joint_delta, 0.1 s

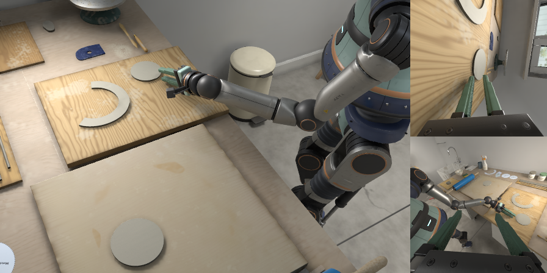R joints 66 39 -28 100 -65 90 -14, 416 -93 410, -5 85 -52, 97 -9 -24, 80. L joints 21 0 -2 74 -134 42 44, 633 104 47, 76 -51 -41, 38 -16 91, 20. Torso joints 424. Camera 278 1103 917, 14 -66 -74, -96 -27 6

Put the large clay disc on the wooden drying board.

L496500501513489506511500
